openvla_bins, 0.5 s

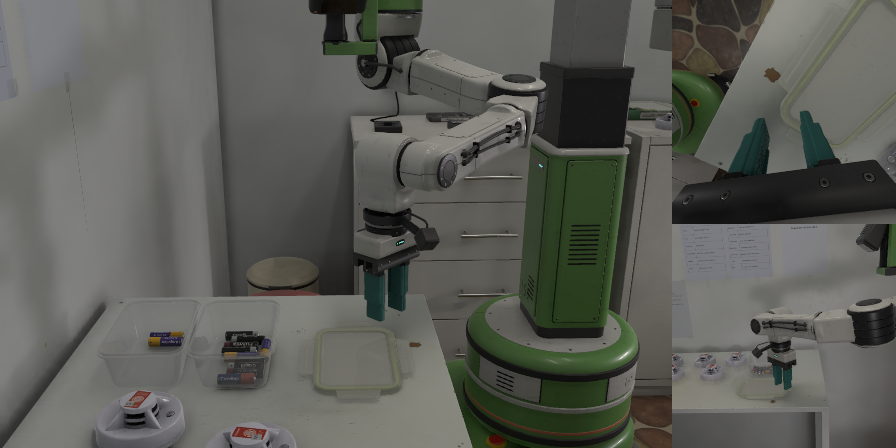R 76 124 1014, 2 95 31, -71 23 -67, 38. Camera 478, -1 -95 -31

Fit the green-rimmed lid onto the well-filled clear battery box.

126 140 129 130 128 129 103
